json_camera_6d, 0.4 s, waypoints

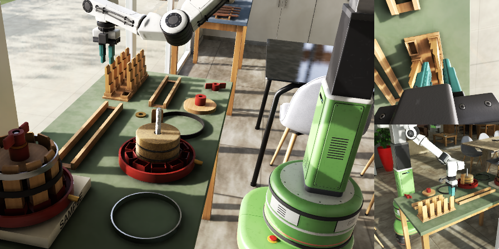R -317 -257 1589, -6 88 47, -98 -14 13, 24. Base. Camera 692, 7 -88 -47
{"arm": {"position": [-0.317, -0.257, 1.589], "rotation": [-0.185, 0.448, -0.875, -0.981, -0.143, 0.134], "gripper": 0.024}, "base": [0.000, 0.000, 0.000]}

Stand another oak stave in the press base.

{"arm": {"position": [-0.319, -0.226, 1.605], "rotation": [-0.185, 0.448, -0.875, -0.981, -0.142, 0.134], "gripper": 0.024}, "base": [0.000, 0.000, 0.000]}
